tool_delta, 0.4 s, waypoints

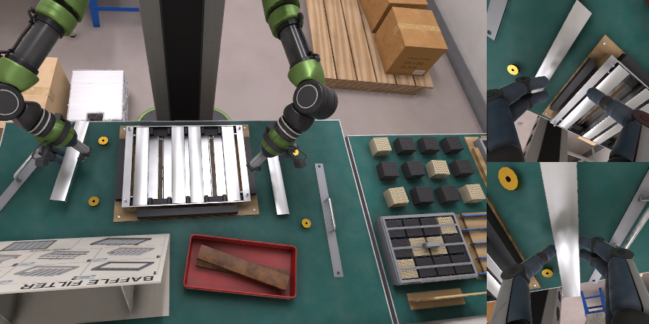R -334 831 406, 0 100 0, -100 0 5, 31, tips 0 -25 145, 12 23 146, -12 23 146. L 176 781 399, 0 100 0, -81 0 -59, 52, tips 0 35 133, 12 -34 134, -12 -34 134. Base. Camera 877, 12 88 45, 99 -14 0

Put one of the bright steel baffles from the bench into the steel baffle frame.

R498464458501500498485t500512496i500490497m500490497 L500500500500500500501t500500500i500500500m500500500 B500500500
